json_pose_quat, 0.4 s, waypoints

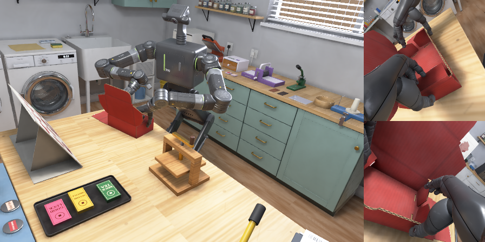R 446 -94 845, 25 -4 -97, 96 -15 25, 93, tips 15 -6 124, 21 103 125, 4 102 125, -12 103 122, -28 102 104. L 473 86 840, 0 -8 -100, 4 100 -8, 28, tips 15 -17 124, 15 -77 125, 6 -44 74, -10 -40 66, -21 -39 59. Base. Camera 1471 888 1522, -77 -44 -46, -53 84 10
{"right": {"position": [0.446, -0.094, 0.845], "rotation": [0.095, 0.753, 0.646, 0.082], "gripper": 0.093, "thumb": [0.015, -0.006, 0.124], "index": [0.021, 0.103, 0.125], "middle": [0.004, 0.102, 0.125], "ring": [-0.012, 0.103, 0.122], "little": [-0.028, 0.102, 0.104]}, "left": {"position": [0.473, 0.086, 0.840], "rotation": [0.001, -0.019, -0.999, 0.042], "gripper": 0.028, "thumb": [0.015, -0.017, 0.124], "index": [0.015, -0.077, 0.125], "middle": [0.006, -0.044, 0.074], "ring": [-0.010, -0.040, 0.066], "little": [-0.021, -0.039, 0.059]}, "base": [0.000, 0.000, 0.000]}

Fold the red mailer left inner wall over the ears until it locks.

{"right": {"position": [0.443, -0.095, 0.835], "rotation": [0.079, 0.755, 0.648, 0.067], "gripper": 0.078, "thumb": [0.015, -0.005, 0.124], "middle": [0.004, 0.086, 0.126]}, "left": {"position": [0.474, 0.087, 0.837], "rotation": [0.002, -0.019, -0.999, 0.036], "gripper": 0.024, "thumb": [0.015, -0.022, 0.124], "index": [0.015, -0.078, 0.125], "little": [-0.021, -0.039, 0.060]}}
